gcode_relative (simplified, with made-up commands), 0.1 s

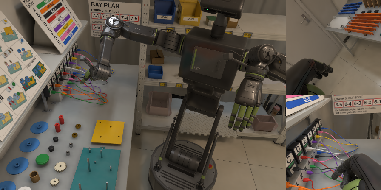R 353 -579 211, 15 -66 -74, -96 -27 4, 29, tips 15 17 125, 15 77 126, 6 44 74, -10 40 66, -21 39 60. L 461 177 372, 0 0 -100, -100 0 0, 96, tips 15 12 123, 21 -106 124, 4 -106 125, -13 -107 122, -28 -104 102. Base. Camera 1153 124 889, -73 -32 -60, -44 90 6

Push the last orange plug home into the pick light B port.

M2
